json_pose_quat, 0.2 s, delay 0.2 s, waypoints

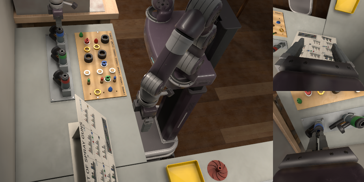R 547 -344 186, 0 0 -100, 0 100 0, 12. L 283 364 358, 0 1 -100, 0 100 1, 94. Base. Camera 563 840 1315, -25 -51 -82, -96 22 15
{"right": {"position": [0.547, -0.344, 0.186], "rotation": [0.000, 0.000, -1.000, 0.000], "gripper": 0.012}, "left": {"position": [0.283, 0.364, 0.358], "rotation": [0.000, 0.000, -1.000, -0.003], "gripper": 0.094}, "base": [0.000, 0.000, 0.000]}

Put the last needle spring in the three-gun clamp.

{"right": {"position": [0.547, -0.344, 0.183], "rotation": [0.001, 0.000, -1.000, 0.000], "gripper": 0.008}, "left": {"rotation": [0.001, 0.000, -1.000, 0.000]}}
